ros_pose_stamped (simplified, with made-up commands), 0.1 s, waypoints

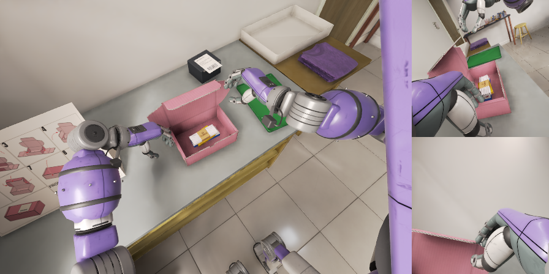R 530 -153 1043, 60 29 -75, 80 -27 53, 24, tips 15 27 124, 21 66 125, 4 66 126, -13 66 122. L 556 95 919, -14 -13 -98, -19 98 -10, 41, tips 15 -18 125, 21 -75 126, 4 -72 126, -13 -73 122. Base. Camera 243 101 1453, 44 -24 -87, -56 -83 -6
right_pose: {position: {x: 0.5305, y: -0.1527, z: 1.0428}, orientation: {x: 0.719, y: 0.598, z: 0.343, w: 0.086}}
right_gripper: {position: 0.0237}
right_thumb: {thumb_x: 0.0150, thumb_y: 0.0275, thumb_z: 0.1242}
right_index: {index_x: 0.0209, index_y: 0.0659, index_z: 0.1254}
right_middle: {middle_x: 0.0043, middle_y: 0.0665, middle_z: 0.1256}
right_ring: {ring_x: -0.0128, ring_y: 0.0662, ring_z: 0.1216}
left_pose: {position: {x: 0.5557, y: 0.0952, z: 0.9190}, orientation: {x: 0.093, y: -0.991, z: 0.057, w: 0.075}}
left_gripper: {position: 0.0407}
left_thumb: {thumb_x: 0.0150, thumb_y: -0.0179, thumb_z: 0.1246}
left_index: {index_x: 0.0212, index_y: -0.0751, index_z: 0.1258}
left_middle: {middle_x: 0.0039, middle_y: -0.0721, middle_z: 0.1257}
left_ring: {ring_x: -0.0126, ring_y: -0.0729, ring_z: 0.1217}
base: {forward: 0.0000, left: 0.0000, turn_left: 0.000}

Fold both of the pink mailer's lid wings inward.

right_pose: {position: {x: 0.5302, y: -0.1832, z: 1.0393}, orientation: {x: 0.724, y: 0.599, z: 0.342, w: 0.001}}
right_gripper: {position: 0.0228}
right_thumb: {thumb_x: 0.0151, thumb_y: 0.0273, thumb_z: 0.1242}
right_index: {index_x: 0.0210, index_y: 0.0664, index_z: 0.1256}
right_middle: {middle_x: 0.0044, middle_y: 0.0666, middle_z: 0.1256}
left_pose: {position: {x: 0.5605, y: 0.1007, z: 0.9257}, orientation: {x: 0.154, y: -0.980, z: 0.064, w: 0.112}}
left_gripper: {position: 0.0270}
left_thumb: {thumb_x: 0.0149, thumb_y: -0.0250, thumb_z: 0.1246}
left_index: {index_x: 0.0212, index_y: -0.0672, index_z: 0.1258}
left_middle: {middle_x: 0.0041, middle_y: -0.0677, middle_z: 0.1255}
left_ring: {ring_x: -0.0126, ring_y: -0.0685, ring_z: 0.1217}
base: {forward: 0.0001, left: 0.0001, turn_left: 0.000}
